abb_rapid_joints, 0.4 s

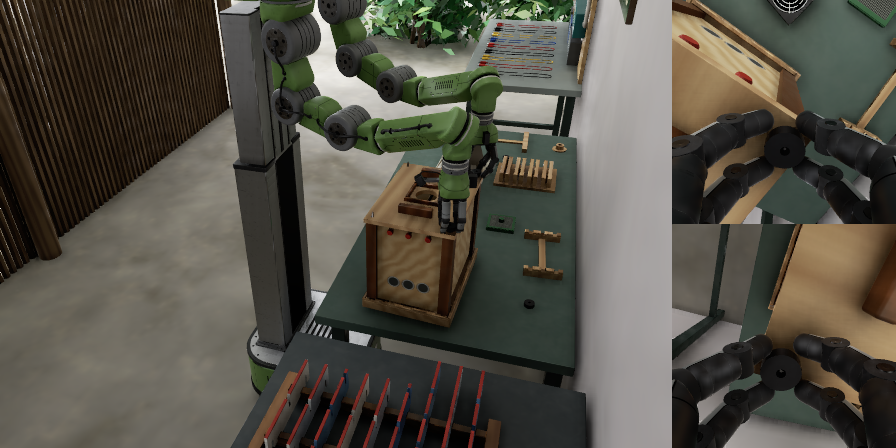R joints 18 0 66 43 125 141 0, 529 -341 310, 0 0 -100, -29 96 0, 13, tips 18 -15 147, 18 14 147, -18 15 147, -18 -15 147. L joints -27 21 42 46 126 141 2, 550 -43 309, 0 0 -100, 87 49 0, 14, tips 18 15 146, 18 -15 146, -18 -15 147, -18 15 147. Torso joints 832. Base. Camera 691 -1559 1085, -30 79 -54, 94 33 -4
T_ROB_R: MoveAbsJ [17.7,0.3,65.9,43.3,125.2,141.2,0.4], vmax, fine, tool0;
T_ROB_R: g_MoveTo 13.1;
T_ROB_R: Set_thumb [18.5,-14.7,146.6];
T_ROB_R: Set_index [18.4,14.4,146.8];
T_ROB_R: Set_middle [-18.4,14.8,146.8];
T_ROB_R: Set_ring [-18.4,-15.1,146.5];
T_ROB_L: MoveAbsJ [-27.2,20.7,42.0,46.5,125.5,140.6,2.1], vmax, fine, tool0;
T_ROB_L: g_MoveTo 13.9;
T_ROB_L: Set_thumb [18.0,15.0,146.5];
T_ROB_L: Set_index [18.4,-14.9,146.4];
T_ROB_L: Set_middle [-18.4,-14.6,146.7];
T_ROB_L: Set_ring [-18.4,14.6,146.9];
Set_torso [832.3];
Set_base [0.0,0.0,0.0];

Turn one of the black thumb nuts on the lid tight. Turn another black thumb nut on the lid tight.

T_ROB_R: MoveAbsJ [17.8,-2.1,73.5,35.0,129.8,134.9,-47.7], vmax, fine, tool0;
T_ROB_R: g_MoveTo 13.0;
T_ROB_R: Set_thumb [18.8,-14.7,146.5];
T_ROB_R: Set_index [18.4,14.6,146.8];
T_ROB_R: Set_middle [-18.4,15.4,146.7];
T_ROB_R: Set_ring [-18.4,-14.8,146.4];
T_ROB_L: MoveAbsJ [-27.1,23.9,32.8,55.0,121.5,146.1,50.7], vmax, fine, tool0;
T_ROB_L: Set_index [18.4,-15.6,146.6];
T_ROB_L: Set_middle [-18.4,-15.0,146.6];
T_ROB_L: Set_ring [-18.4,15.3,146.8];
